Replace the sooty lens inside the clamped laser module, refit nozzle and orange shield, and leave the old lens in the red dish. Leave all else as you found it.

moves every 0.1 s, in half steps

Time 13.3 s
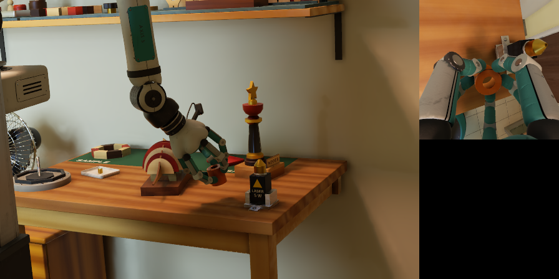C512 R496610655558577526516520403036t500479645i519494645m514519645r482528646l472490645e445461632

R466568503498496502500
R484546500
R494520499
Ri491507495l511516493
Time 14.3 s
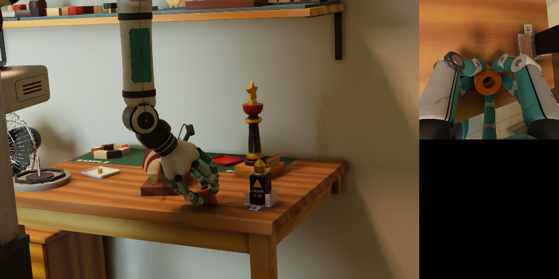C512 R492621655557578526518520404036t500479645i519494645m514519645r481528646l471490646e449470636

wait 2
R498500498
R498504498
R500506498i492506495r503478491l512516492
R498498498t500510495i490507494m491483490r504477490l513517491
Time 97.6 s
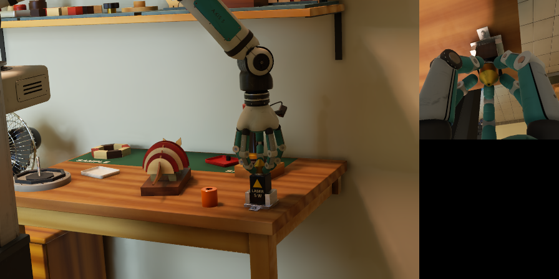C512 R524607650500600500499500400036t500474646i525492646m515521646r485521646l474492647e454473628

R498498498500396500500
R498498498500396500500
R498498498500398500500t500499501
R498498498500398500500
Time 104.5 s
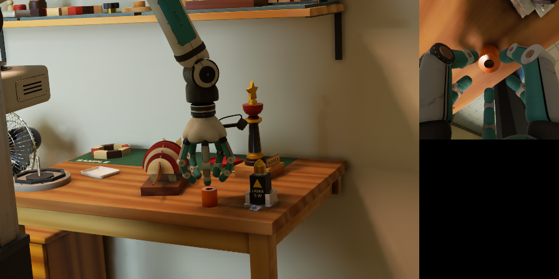C512 R492612655500600500443500418058t500463646i535488646m522530647r479530646l465489647e445462633

hold
R500502498l501500500
R502518500
R504536501t500503499i496502499m497495498r503496499l506501498
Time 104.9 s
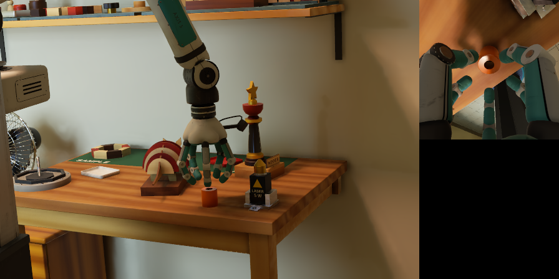C512 R492613655500600500443500418058t500463646i535488646m522530647r479530646l465489647e446463634

R504542501t500501500i500501500m499499500r500499500l501500500
R500538500t500501500i499501500m499498500r501499500l502501500
R500530498t500505499i493502498m496494498r504494498l507502498
R498522498t500499500i501500500m500501500r500501500l499500500
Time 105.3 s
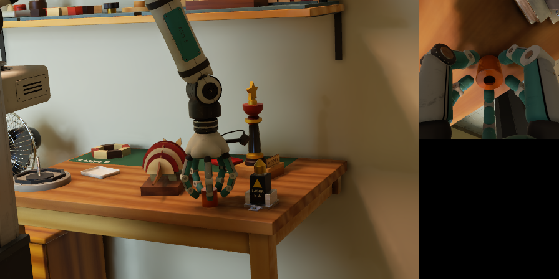C512 R493623656500600500443500418052t500465646i533490646m520526646r480527646l469490646e449470635

R498510498t500504499i495502498m497496498r503495498l505501498
Rt500499501i503499501m502504501r498503501l496499501
R498498498m502503501
Rt500498501i503499502r498503502
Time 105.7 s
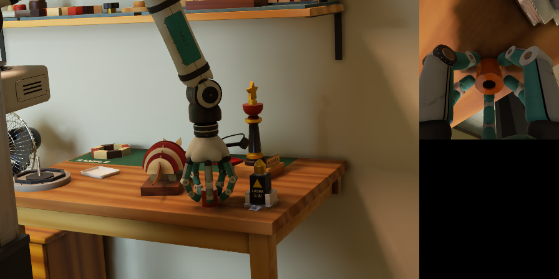C512 R493625656500600500443500418051t500466646i532490646m519527646r481527646l469490646e450471636

Rt500501500i501500501m500500501r500500501l500500501
Rt500505501i497501501m498497501r502497501l503501501
Rt500505500i495501500r503496500l504501500
Rt500505500i495501500m497496500r503496500l505501500
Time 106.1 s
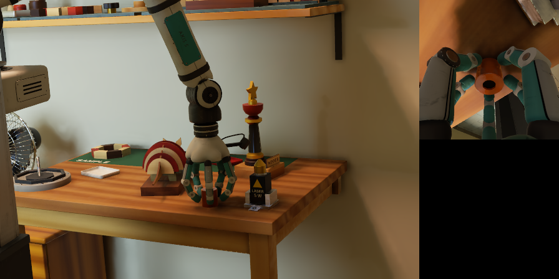C512 R493625656500600500443500418046t500470647i530490647m518526647r482525647l471491647e450471636

Rt500506500i495501500m497495500r503495500l505502500
Ri495502500m497495500r503496500l505502500
Rt500505500i495502500m497496500r503496500l505502500
Rt500501500i495502500m496495500r501499500l505502500
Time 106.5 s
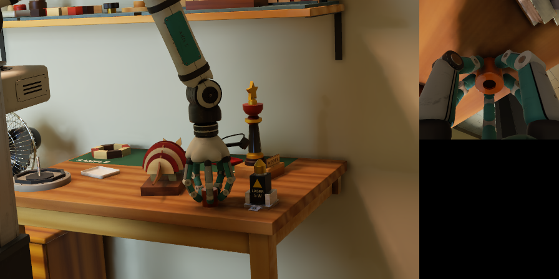C512 R493625656500600500443500418038t500474647i526492647m516522647r484522647l475492647e450471636

Ri497501499m499499499l501500499
Rt500507497i493502496m494493496r505492496l508502496
Rt500513494i486505493m490487492r510486492l515505492
Rt500516492i481506490m487482489r513482489l521507489
R500494498
R502472498
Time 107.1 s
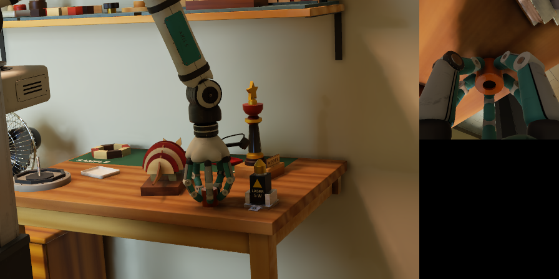C512 R493624655500600500443500418034t500476647i523492646m515521647r485521647l476492646e450471636

R510448496500502500500
R533428493500506500500
R559420487500508500500
R579420486500508500500
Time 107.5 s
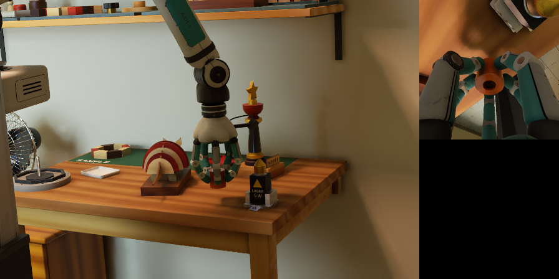C512 R501610654500600500440500420034t500476646i523492646m515521647r485521647l476492646e447464631

R585424485500508500500
R589430484500510500500
R585442485500508500500
R559484491500506500500
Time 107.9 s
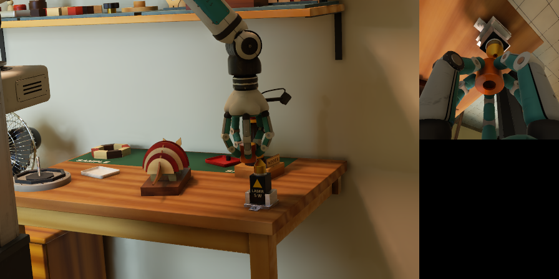C512 R519596651499600500435500424034t500476646i523493646m514521647r485521647l476493646e449464627

R536524494
R510544496
R500534500
R496516499
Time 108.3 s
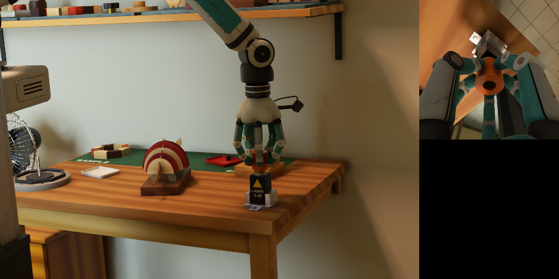C512 R524603651499600500434500425034t500476646i523493646m515521647r485521647l476493646e453471627

hold
R498498498
hold
hold
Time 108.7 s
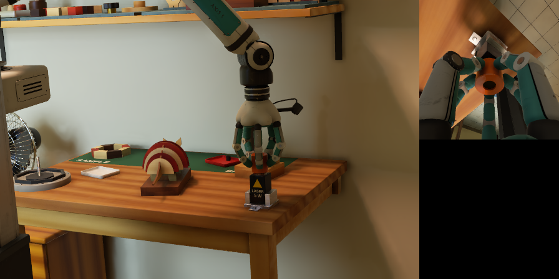C512 R524603651500600500434500425034t500476646i523493646m515521647r485521647l476493646e453471627

Ri483505491m488482489r512481489l519507490
hold
R496498501
R496500501
R498504500
R498506498
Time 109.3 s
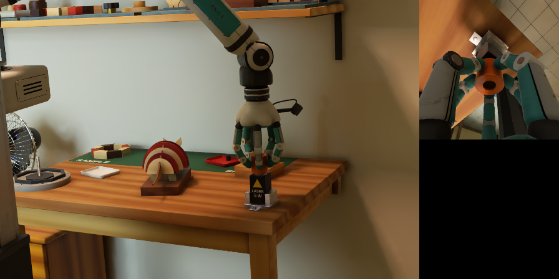C512 R524604651500600500434500425034t500476646i523493646m515521647r485521647l476493646e453471627

R498506498
R498508498
R498510498
R496514499
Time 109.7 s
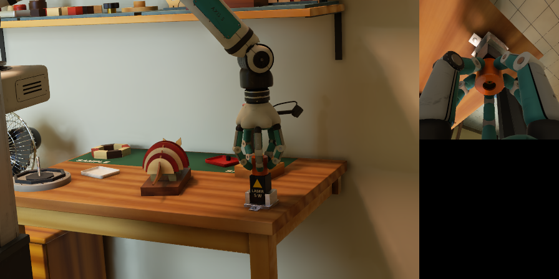C512 R524605651500600500434500425034t500476646i523493646m515521647r485521647l476493646e454472627

R496520499
R496522499
R496524499i482506491m488483490r512483490l519506490
R496524499
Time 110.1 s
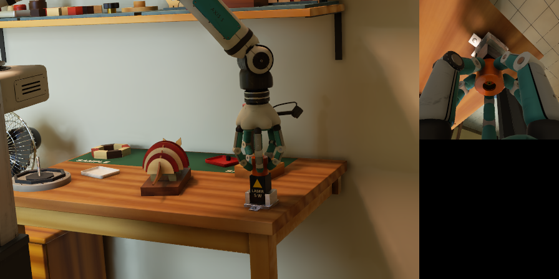C512 R524606651501600501434501425034t500476646i523493646m515521646r485521646l476493646e454473627

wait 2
R496516499
R496506499
R496500499
R496494499
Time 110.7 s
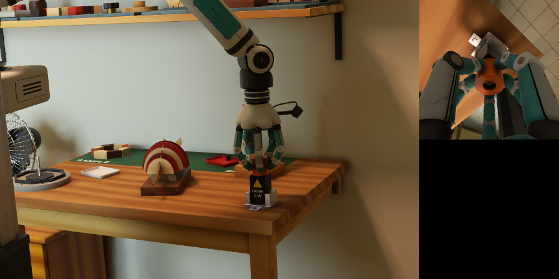C512 R524605651500600500434500425034t500476646i523493646m515521647r485521646l476493646e454472627

R496492499
R498490498
hold
hold
R496496499
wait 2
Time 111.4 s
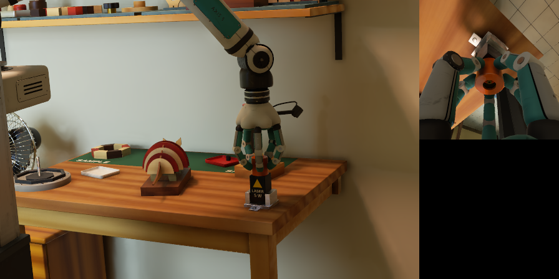C512 R524605651500600500434500425034t500476646i523492646m515520647r485521647l476492646e454472627

hold
R498498498
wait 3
Rt500510495i487504493m491488493r509488493l514504493
Rt500503498i496501498m497496498r503496498l504501498
Rt500499500i501500500m500501500r500501500l499500500
hold
Rm500501500r500501500
Rt500499500i501500500m501500500r499500500l499500500
Rt500497500i503499500m502502500r498502500l497499500
Rt500492499i507498499m504506499r496506499l493498499
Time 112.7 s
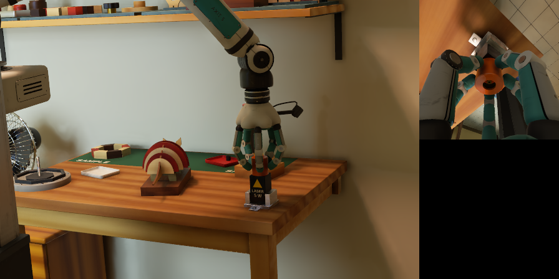C512 R524605651500600500434500425040t500473647i526492647m517523647r483523647l474492647e454472627

Rt500491500i509497500m505507500r495507500l492497500
Ri507498500r496505500
Rm502503500r498502500
hold
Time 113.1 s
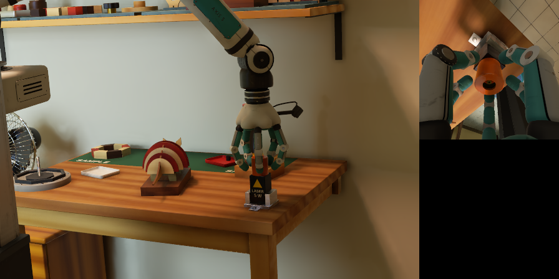C512 R524605651500600500434500425055t500465647i534489646m521529647r479529647l467489647e454472627

R498492498
R498472498
R494448499500500498500
R483426495501500494500
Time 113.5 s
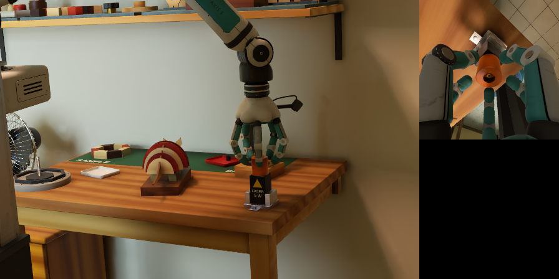C512 R524602651500600500434500425056t500464647i535489646m521529647r479529647l466489647e452468627

R470416490504500485500
R451416483508500476500
R436422480511500470500
R430426477511500466500
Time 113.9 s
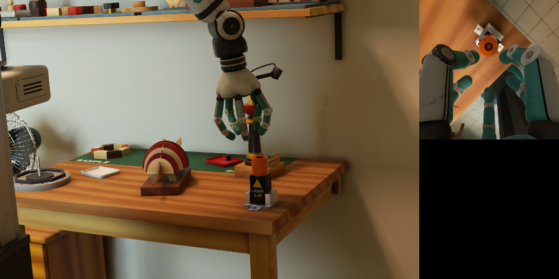C512 R515582648517598506435516426056t500464647i535489646m521529647r479529647l466489647e437447622

R432432476511500466500
R440444479510500470500
R455460483507500479500
R476478492504500489500
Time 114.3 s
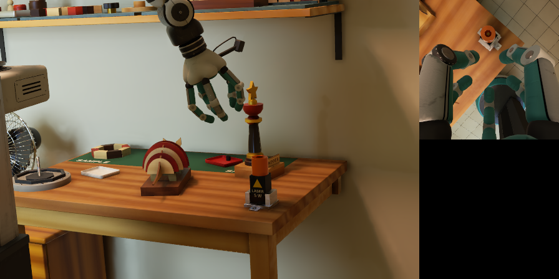C512 R503570644539591513441536427056t500464647i535489646m521529647r479529647l466489647e419433616

hold
R500500500
hold
hold
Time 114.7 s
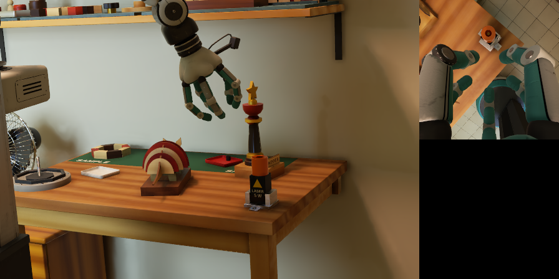C512 R503569644540591514441537428056t500464647i535489646m521529647r479529647l466489647e418432615

hold
hold
R500500500
hold
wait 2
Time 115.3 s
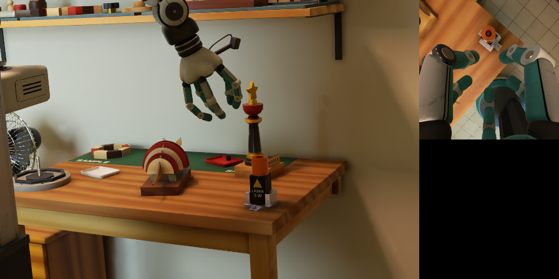C512 R503569644540591514441537428056t500464647i535489646m521529647r479529647l466489647e418432616

hold
hold
hold
hold
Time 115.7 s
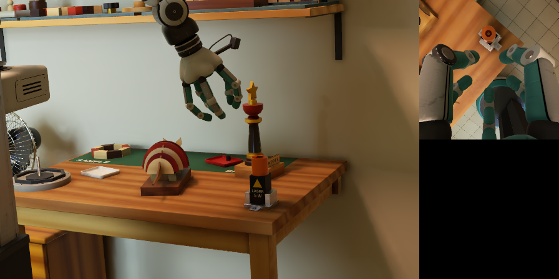C512 R503569644540591514441537428056t500464647i535489646m521529647r479529647l466489647e418432616

done
